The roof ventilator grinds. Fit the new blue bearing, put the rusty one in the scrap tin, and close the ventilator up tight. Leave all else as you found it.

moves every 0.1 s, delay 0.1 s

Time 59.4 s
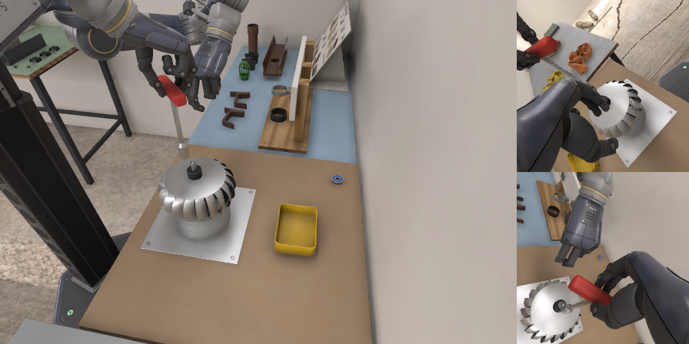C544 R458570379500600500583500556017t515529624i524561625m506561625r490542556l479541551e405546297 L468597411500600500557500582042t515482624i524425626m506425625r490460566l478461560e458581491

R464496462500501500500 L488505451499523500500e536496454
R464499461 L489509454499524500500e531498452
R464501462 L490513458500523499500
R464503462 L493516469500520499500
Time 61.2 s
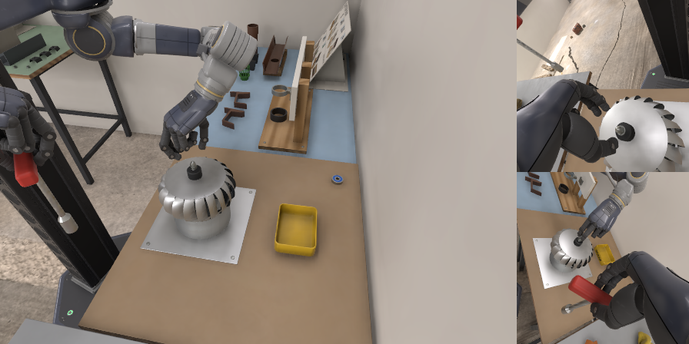C544 R418572336500600500584500554017t515529624i524561625m506561625r490543556l478541551e358568273 L463609385500600500589500545042t515482624i524425626m506425625r490460566l478461560e473583464

R499499502
hold
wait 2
L499504501500498500500t500495500i500505500m500504500
L500510501500495500500
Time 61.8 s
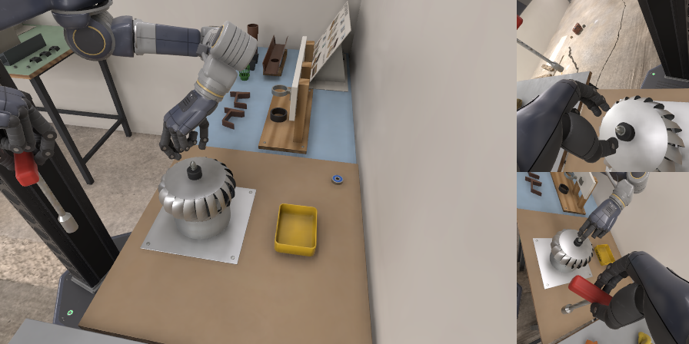C544 R418572336500600500584500554017t515529624i524561625m506561625r490543556l478541551e358567273 L463609385500600500589500545042t515482624i524425626m506425625r490460566l478461560e473583464

L500518501500493500500t500495500i500505500m500504500
L500523502500492500500t500496500i500506500m500504500e493512510
L500520501t500497500i500505500m500504500
L499513501500498500500t500497500i500506500m500504500
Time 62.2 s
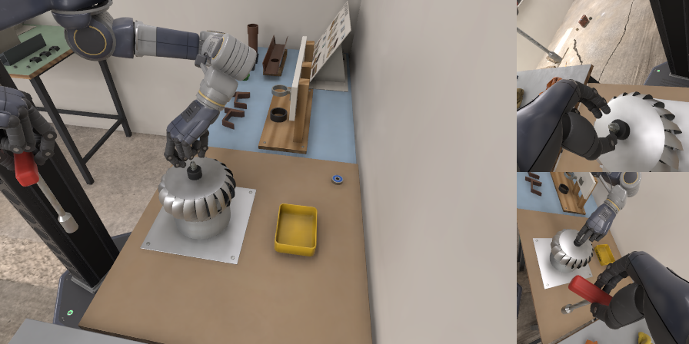C544 R418572336500600500584500554017t515529624i524561625m506561625r490543556l478541551e358567273 L463616385500600500584500554031t515476624i524431626m506430625r490460566l478461560e471587467

L499506501t500497500i500506500m500504500
L499501500t500497500i500506500m500504500
Lt500496500i500506500m500504500
Lt500496500i500506500m500504500
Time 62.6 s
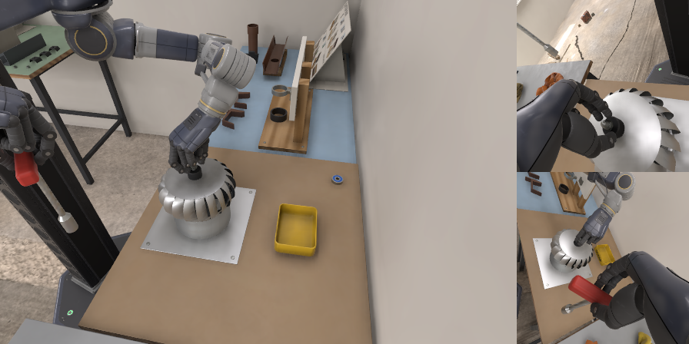C544 R418572336500600500584500554017t515529624i524561625m506561625r490543556l478541551e358567273 L463620385500600500584500555021t515473624i524440626m506435625r490460566l478461560e470589468

Lt500496500i500506500m500504500
Lt499496500i500506499m500504500
Lt499496500i500501499m500504500
Lt500496500m500504500
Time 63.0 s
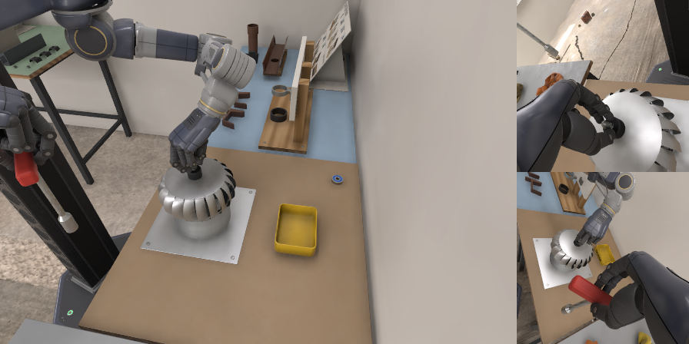C544 R418572336500600500584500554017t515529624i524561625m506561625r490543556l478541551e358567273 L463620385500600500584500555011t515468624i524445626m506440625r490460566l478461560e470589468

Lt500496500m500504500
Lt500501500m500505500
Lt500497499i499502499m500501499
Lt501492498i499504499m500502498r500499498l501499498
Lt501490497i499505499m500502498r500500497
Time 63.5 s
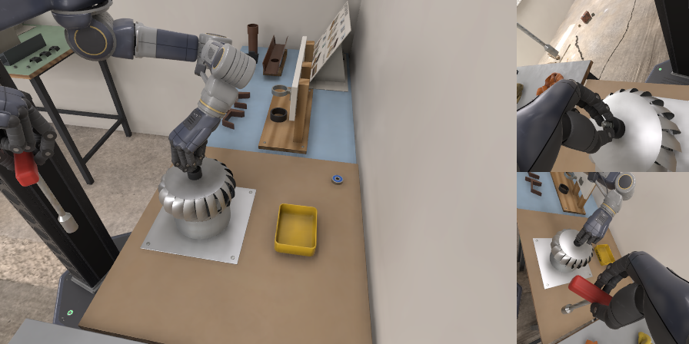C544 R418572336500600500584500554017t515529624i524561625m506561625r490543556l478541551e358567273 L463620385500600500584500555008t515466624i524444625m506443625r490460566l478461559e470589468

Li499504499l501499497
L499499501500497500500i499505499m500504499r500500497
L499500501500481500500r500500497l500500498
L499500500500464500500i499505498m500504498r500500497l500500498e485505528
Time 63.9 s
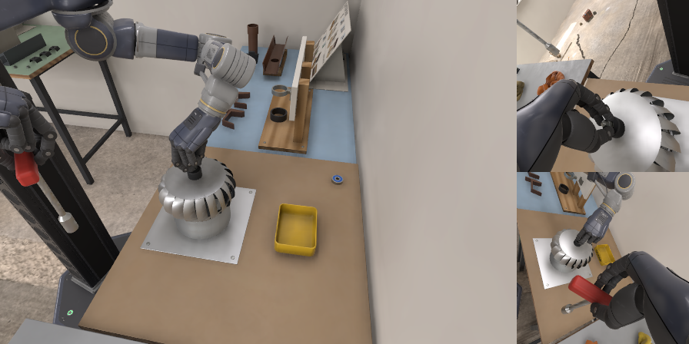C544 R418572336500600500584500554017t515529624i524561625m506561625r490543556l478541551e358567273 L463620385500600500576500565006t515465624i524445626m506444625r490460562l479460556e469590471

L499500501500457499500
L500500501500455499500t501490497m500504498r500500497l500499498
L500500501500455500500t501489497l500499498
L500500501499455500500t502488497i498505498m500505498r500499497l500499498e487496519
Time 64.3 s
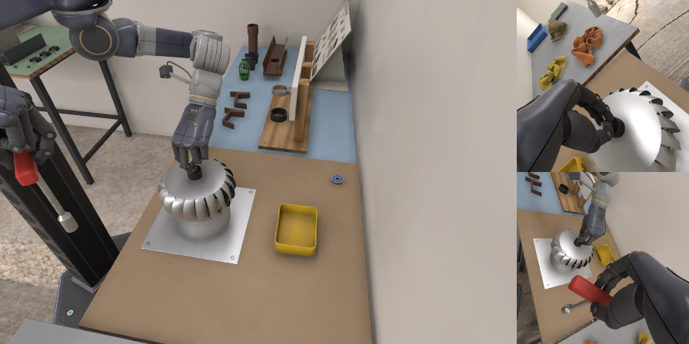C544 R418572336500600500584500554017t515529624i524561625m506561625r490543556l478541551e358568273 L463620385500600500520500598006t515464624i524445625m506443625r490460559l478459554e461592483

L499500501500455500500t502488496i498506498m500506498l500499498
L499500500500455500500r500499498l500499498
L499500500500455500500r500499499
L500500500500458500500
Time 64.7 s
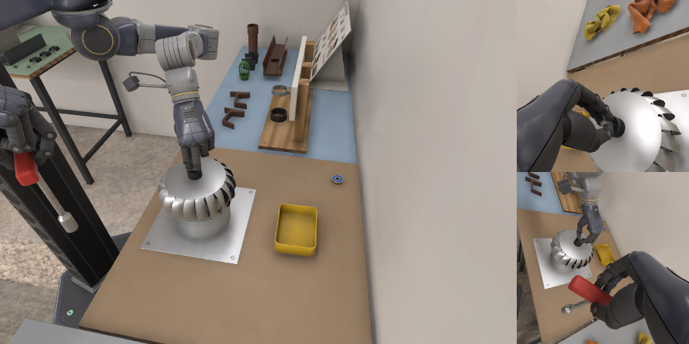C544 R418572336500600500584500554017t515529624i524561625m506561625r490543556l478541551e358568273 L463620385500600500454500589005t515463624i524444625m507443625r490459557l478458551e461589484

L500498500500473500500r499499499
L500496500
L500494501
L499493501
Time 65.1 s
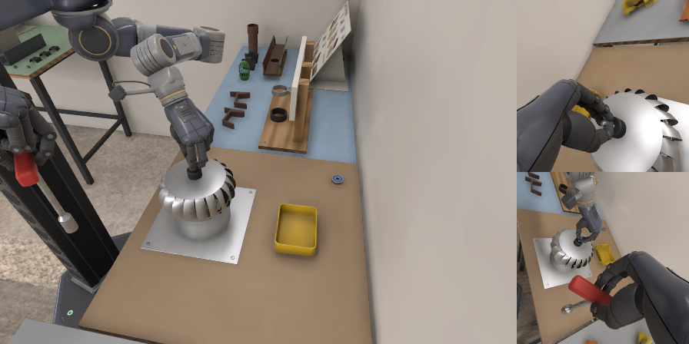C544 R418572336500600500584500554017t515529624i524561625m506561625r490543556l478541551e358568273 L463618385500600500435500576005t515464624i524445625m507443626r490458556l478458551e465588479

R499499501 L498493500
L499493500
hold
Lt500489497m499506497r500499500
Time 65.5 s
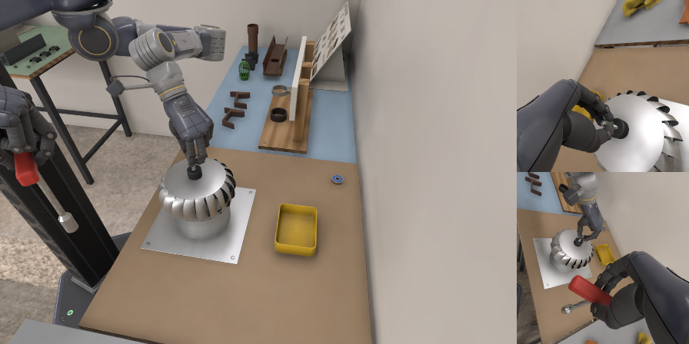C544 R418572336500600500584500554017t515529624i524561625m506561625r490543556l478541551e358567273 L463616385500600500435500576005t515464624i524445625m507443626r490458556l478458551e466587479

hold
hold
L500494501500501500500
L502489502500503500500
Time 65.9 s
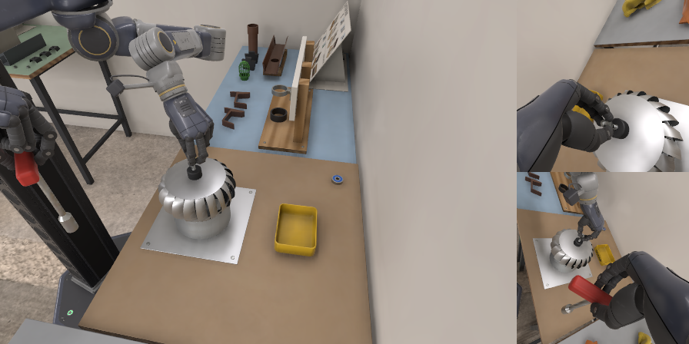C544 R418572336500600500584500554017t515529624i524561625m506561625r490543556l478541551e358568273 L463615385500600500435500576005t514463624i523445625m506443626r490457556l478458551e466586479

L510490506500507500500
L520494510500511500500
L531503515499513500500e479507525
L538513518499514500500
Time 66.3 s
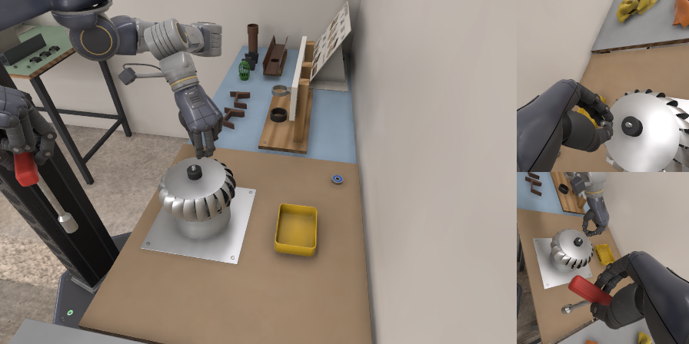C544 R418572336500600500584500554017t515529624i524561625m506561625r490543556l478541551e358567273 L472613389500600500447500585005t514463624i523445625m506443626r490457556l478458551e461587486

L541521519500514500500
L542525519500514500500
L540529518500514499500
L537533517500514499500
